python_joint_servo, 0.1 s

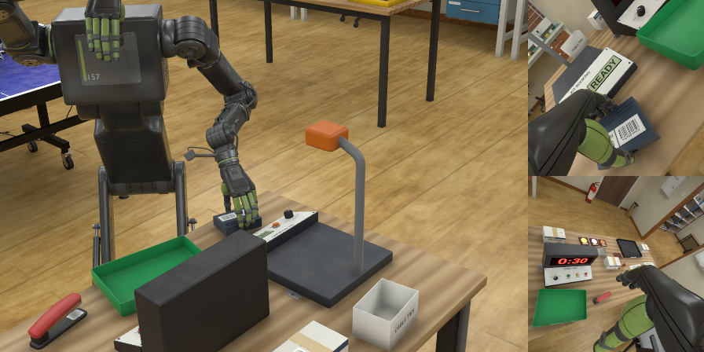R joints 125 2 -76 82 -94 103 -100, 418 85 1310, 0 0 -100, 100 0 0, 96, tips 15 -12 123, 21 106 124, 4 106 125, -13 107 122, -28 104 102. L joints -37 24 4 132 -4 -64 44, 272 320 784, 2 -1 -100, -90 -43 -1, 76, tips 16 -4 125, 21 -96 126, 4 -95 125, -13 -95 122, -28 -92 108. Torso joints 467. Camera 1976 364 1748, -90 2 -45, 4 100 -4
right.servo_j([2.182, 0.029, -1.328, 1.435, -1.639, 1.806, -1.747])
right.gripper.move(0.096)
right.move_thumb(0.015, -0.012, 0.123)
right.move_index(0.021, 0.106, 0.124)
right.move_middle(0.004, 0.106, 0.125)
right.move_ring(-0.013, 0.107, 0.122)
right.move_little(-0.028, 0.104, 0.102)
left.servo_j([-0.652, 0.417, 0.063, 2.303, -0.062, -1.110, 0.771])
left.gripper.move(0.076)
left.move_thumb(0.016, -0.004, 0.125)
left.move_index(0.021, -0.096, 0.126)
left.move_middle(0.004, -0.095, 0.125)
left.move_ring(-0.013, -0.095, 0.122)
left.move_little(-0.028, -0.092, 0.108)
torso.move(0.467)

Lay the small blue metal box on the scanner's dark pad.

right.servo_j([2.182, 0.029, -1.328, 1.436, -1.638, 1.806, -1.747])
left.servo_j([-0.651, 0.446, 0.075, 2.362, -0.036, -1.171, 0.779])
left.gripper.move(0.061)
left.move_thumb(0.016, -0.016, 0.125)
left.move_index(0.021, -0.092, 0.127)
left.move_middle(0.004, -0.090, 0.125)
left.move_ring(-0.013, -0.094, 0.122)
left.move_little(-0.028, -0.093, 0.108)
